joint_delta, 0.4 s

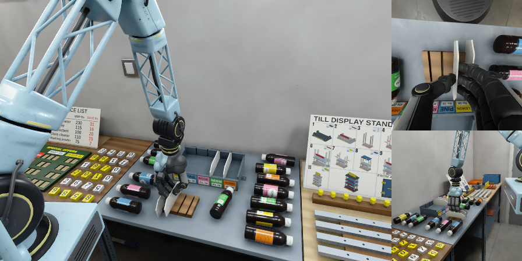R joints 34 39 8 128 -5 14 -100, 502 -208 73, 1 7 -100, 24 97 7, 0, tips 0 -12 175, 30 9 178, 0 9 177, -30 9 178. Torso joints 606. Base. Camera -229 -406 717, 88 11 -47, 9 -99 -6

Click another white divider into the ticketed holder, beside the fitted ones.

R510479518403502619501500t500526486i500486494m500488494r500487494
